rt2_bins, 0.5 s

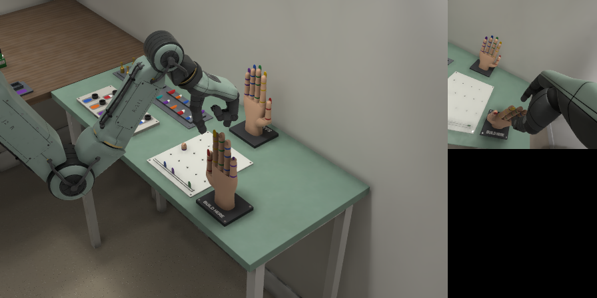R 618 14 253, 0 0 -100, 100 2 0, 27, tips 19 24 149, 19 88 150, 8 53 90, -13 49 79. Base. Camera 159 -1067 1066, 32 73 -60, 91 -41 0

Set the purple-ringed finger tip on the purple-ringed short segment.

0 128 152 109 128 128 169 217 128 133 128 129 121 128 128 128 128 128 128 128 128 128 128
